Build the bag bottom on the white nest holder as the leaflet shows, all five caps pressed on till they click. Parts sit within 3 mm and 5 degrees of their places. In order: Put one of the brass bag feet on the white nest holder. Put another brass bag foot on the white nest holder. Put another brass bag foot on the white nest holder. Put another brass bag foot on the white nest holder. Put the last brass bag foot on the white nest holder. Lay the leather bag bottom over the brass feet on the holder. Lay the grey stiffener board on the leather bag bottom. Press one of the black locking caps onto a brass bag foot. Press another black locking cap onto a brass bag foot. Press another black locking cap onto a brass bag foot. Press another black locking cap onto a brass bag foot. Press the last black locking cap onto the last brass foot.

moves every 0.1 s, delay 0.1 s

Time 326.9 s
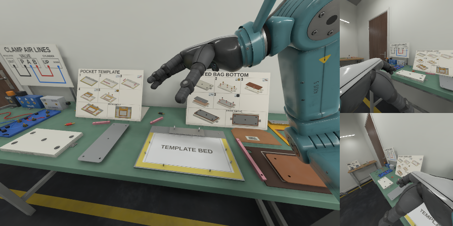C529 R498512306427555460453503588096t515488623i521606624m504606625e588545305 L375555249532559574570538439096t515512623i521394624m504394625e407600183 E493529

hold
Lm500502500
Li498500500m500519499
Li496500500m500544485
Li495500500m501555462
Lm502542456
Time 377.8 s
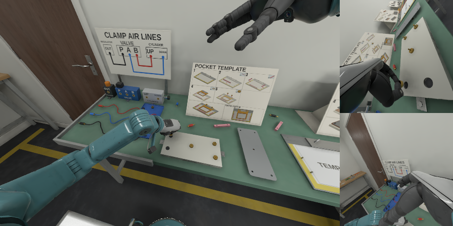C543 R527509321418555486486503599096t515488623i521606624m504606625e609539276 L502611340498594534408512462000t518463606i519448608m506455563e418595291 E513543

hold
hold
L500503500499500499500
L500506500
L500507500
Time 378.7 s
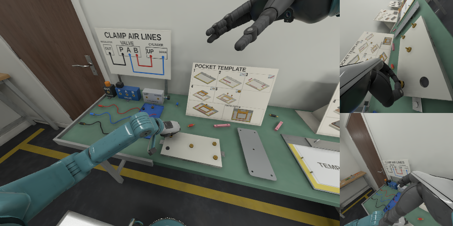C543 R527510321418555486486503599096t515488623i521606624m504606625e609539276 L502614340499594533408512462000t518463606i519448608m506455563e418596289 E513543

L500503500
hold
hold
hold
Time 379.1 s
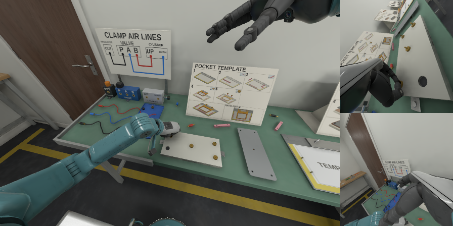C543 R527510321418555486486503599096t515488623i521606624m504606625e609539277 L502615340499594533408512462000t518463606i519448608m506455563e418597289 E513543

Lt500497498i500503498
Lt500500499i500501500
Lt500501500i500499500
Lt500502500i500498500
Lt500502500i499497500
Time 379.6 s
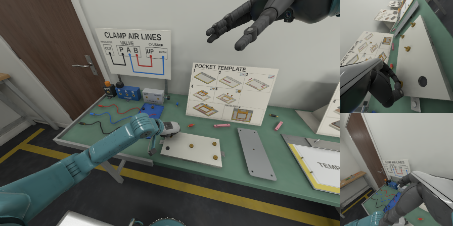C543 R527510321418555486486503599096t515488623i521606624m504606625e609539276 L502615340499594533408512462000t518464606i519448609m506455563e418597289 E513543

Lt500503501i499497500
Lt500507501i499490500m500502503
Lt500505500i499492499m500503505
Lm500501509
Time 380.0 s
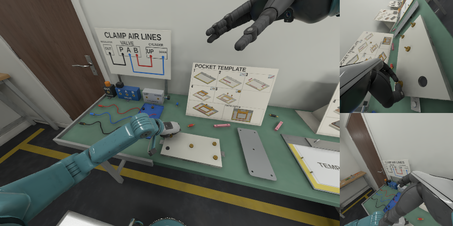C543 R527510321418555486486503599096t515488623i521606624m504606625e609539276 L502615340499594533408512462006t518469607i518441608m506456565e418597289 E513543

Lt500500499m500500506
Lt500498500m500499505
hold
L500494500
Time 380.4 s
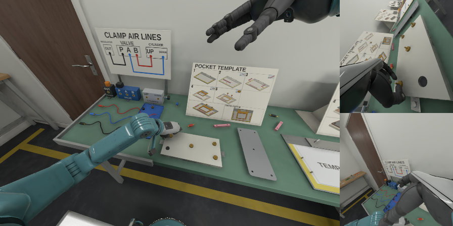C543 R527510321418555486486503599096t515488623i521606624m504606625e609539276 L502615340499594533408512462008t518470606i518437608m506457572e418597289 E513543

L500482501m500499502
L497470507500501500500
L491464517501502500500
L484469530501503500500
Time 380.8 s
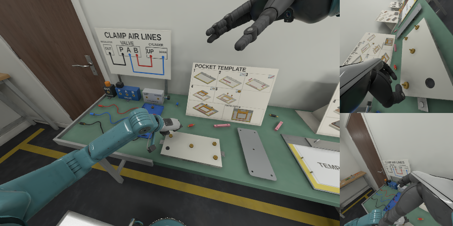C543 R527509321418555486486503599096t515488623i521606624m504606625e609539277 L501607342499594534408513463007t518469607i518437608m506456574e418592294 E513543

L479479541500503500500
L476490547500503500500
L475498549500503500500
L475504549501503500500
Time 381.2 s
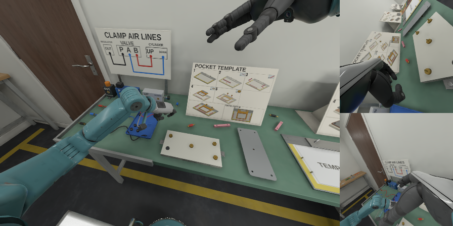C543 R527510321418555486486503599096t515488623i521606624m504606625e609539276 L493599356501594534407513466007t518469607i518437608m506456574e415586299 E513543

L474508549501503500500
L475512549501503501500
L476514548501503500500
L478516543501503500500
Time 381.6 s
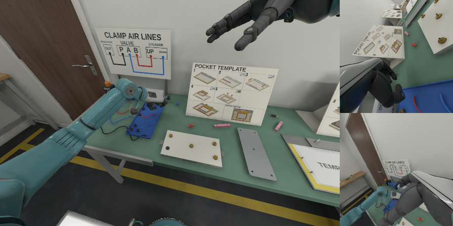C543 R527510321418555486486503599096t515488623i521606624m504606625e609539276 L481603380502594534405512472007t518469607i518437608m506456574e416579305 E513543

L480516538501502500500
L484516530501502501500
L489517521501502501500
L494514513
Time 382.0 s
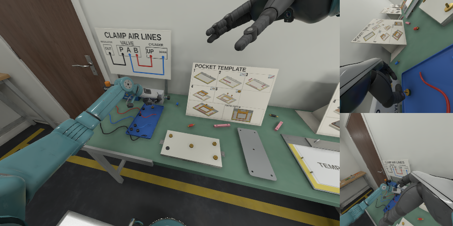C543 R527510321418555486486503599096t515488623i521606624m504606625e609539276 L474610395503594535404512475007t518469607i518437608m506456574e423575310 E513543

hold
hold
hold
hold
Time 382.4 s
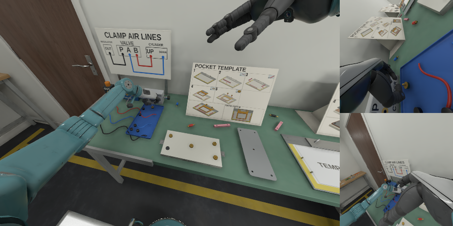C543 R527509321418555486486503599096t515488623i521606624m504606625e609539277 L473612397503594535404512476007t518469607i518437608m506456574e424574310 E513543

L500505500
L499509500
L500509500
L500507500
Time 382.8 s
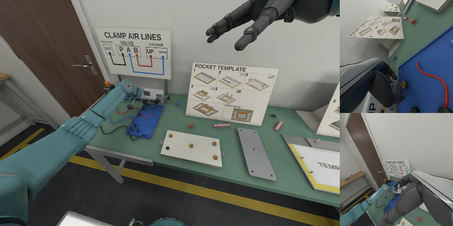C543 R527510321418555486486503599096t515488623i521606624m504606625e609539276 L472614397503594535404512476007t518469607i518437608m506456574e424575310 E513543

L500506499
L500506499
L500505500
hold
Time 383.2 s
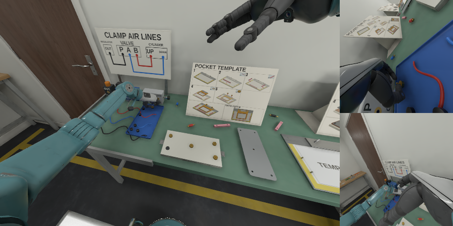C543 R527510321418555486486503599096t515488623i521606624m504606625e609539276 L473617397503594535404512476007t518469607i518437608m506456574e425576310 E513543

L500501500
L500501500t500498500i500503500
Lt500496500i501505500
Lt500496500
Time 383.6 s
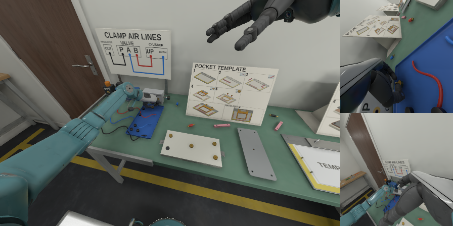C543 R527509321418555486486503599096t515488623i521606624m504606625e609539277 L473618397503594535404512476005t518468606i518438608m506456574e425576310 E513543

Lt500497500i501505500
Li500505500
Lt500499500i500505500
Lt500498500i500505500
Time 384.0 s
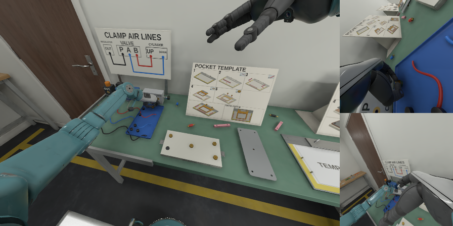C543 R527510321418555486486503599096t515488623i521606624m504606625e609539277 L473618397503594535404512476000t518464606i519445608m506456574e425576310 E513543

Lt500498500
Lt500501500i500501499
Lt500499499i500502498m500500499
Lt501497497i501504497m500500497
hold
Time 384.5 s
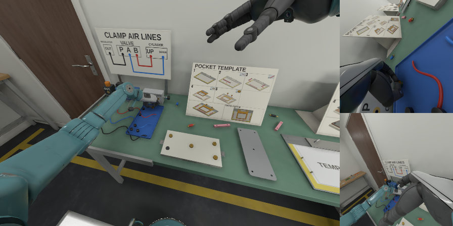C543 R527510321418555486486503599096t515488623i521606624m504606625e609539276 L473618397503594535404512476000t517464606i519447608m506456574e425576310 E513543

Lt500499499i500502499m500500497
Lt500498500i500502500m500500497
Lm500500497
Lm500500497
